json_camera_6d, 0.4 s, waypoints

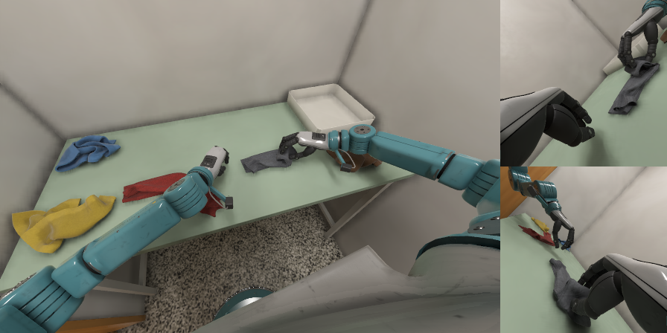R 132 -46 630, -55 40 74, -80 -52 -31, 25, tips 15 27 124, 21 66 126, 4 66 126. L -85 -6 584, 9 15 98, -16 98 -13, 8, tips 15 -35 124, 21 -58 125, 4 -58 125. Base. Head -22 52. Camera 1304, 0 -62 -79
{"right": {"position": [0.132, -0.046, 0.630], "rotation": [-0.262, 0.757, -0.599, -0.796, -0.520, -0.310], "gripper": 0.025, "thumb": [0.015, 0.027, 0.124], "index": [0.021, 0.066, 0.126], "middle": [0.004, 0.066, 0.126]}, "left": {"position": [-0.085, -0.006, 0.584], "rotation": [0.982, 0.149, -0.116, -0.164, 0.978, -0.130], "gripper": 0.008, "thumb": [0.015, -0.035, 0.124], "index": [0.021, -0.058, 0.125], "middle": [0.004, -0.058, 0.125]}, "base": [0.000, 0.000, 0.000], "head": [-0.385, 0.908]}

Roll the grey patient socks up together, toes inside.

{"right": {"position": [0.132, -0.046, 0.630], "rotation": [-0.261, 0.757, -0.599, -0.795, -0.521, -0.311], "gripper": 0.015, "thumb": [0.015, 0.031, 0.123], "index": [0.021, 0.062, 0.125], "middle": [0.004, 0.061, 0.125]}, "left": {"position": [-0.085, -0.006, 0.584], "rotation": [0.982, 0.149, -0.116, -0.164, 0.978, -0.130], "gripper": 0.007, "thumb": [0.015, -0.035, 0.124], "index": [0.021, -0.058, 0.125], "middle": [0.004, -0.058, 0.125]}, "base": [0.000, 0.000, 0.000], "head": [-0.382, 0.908]}
